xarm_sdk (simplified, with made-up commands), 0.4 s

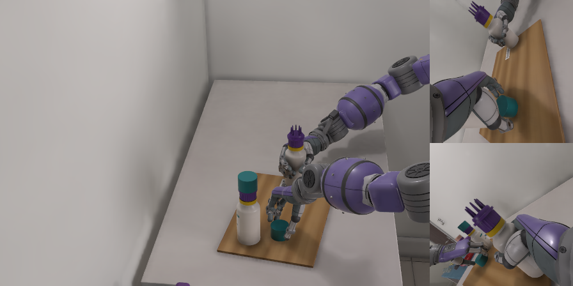R 552 53 79, -16 97 -20, 99 16 1, 12, tips 15 30 122, 21 63 123, 5 51 123, -12 58 118. L 550 251 39, 27 21 -94, -60 80 0, 63, tips 15 -8 124, 24 -85 125, 6 -86 126, -10 -40 66. Base. Camera 283 1551 1063, 27 -82 -51, -96 -29 -4
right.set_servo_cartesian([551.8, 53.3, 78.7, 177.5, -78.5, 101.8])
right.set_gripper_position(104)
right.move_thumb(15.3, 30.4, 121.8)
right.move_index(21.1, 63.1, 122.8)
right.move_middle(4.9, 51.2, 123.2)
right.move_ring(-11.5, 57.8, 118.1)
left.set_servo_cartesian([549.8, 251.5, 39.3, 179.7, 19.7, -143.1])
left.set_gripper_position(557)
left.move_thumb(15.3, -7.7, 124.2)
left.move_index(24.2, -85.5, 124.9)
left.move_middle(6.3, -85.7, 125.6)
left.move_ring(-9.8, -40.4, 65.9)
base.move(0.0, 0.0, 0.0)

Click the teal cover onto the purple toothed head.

right.set_servo_cartesian([552.2, 52.9, 77.9, 177.0, -78.5, 102.3])
right.set_gripper_position(0)
right.move_thumb(17.6, 56.5, 112.7)
right.move_index(20.6, 54.0, 120.8)
right.move_middle(4.9, 47.2, 121.6)
right.move_ring(-11.3, 55.1, 117.2)
left.set_servo_cartesian([549.7, 251.4, 35.6, 179.8, 19.8, -143.1])
left.set_gripper_position(490)
left.move_thumb(15.3, -13.7, 124.3)
left.move_index(24.2, -78.5, 124.9)
left.move_middle(6.3, -79.7, 124.6)
left.move_ring(-9.8, -40.2, 65.3)
base.move(0.0, 0.1, 0.0)
